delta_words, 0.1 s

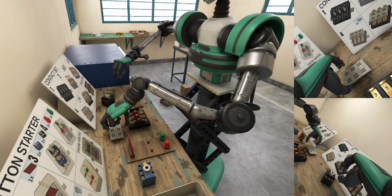R -162 353 860, -31 84 -45, -48 -54 -69, 15, tips 15 32 124, 24 62 126, 6 61 125, -10 40 66, -21 40 59. L -120 436 513, -2 100 0, 96 2 26, 63, tips 15 -8 125, 24 -86 125, 6 -86 125, -10 -40 66, -21 -39 60. Base. Camera 504, 1 50 86, 100 -2 0

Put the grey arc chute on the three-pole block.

R right 0t500500500i500500500m500500500r500500500l499500500 L left 4 down 7 near 3 ccw 4 tipright 1 open 1t500500500i500501500m500499501r500500500l500500499 B500500500
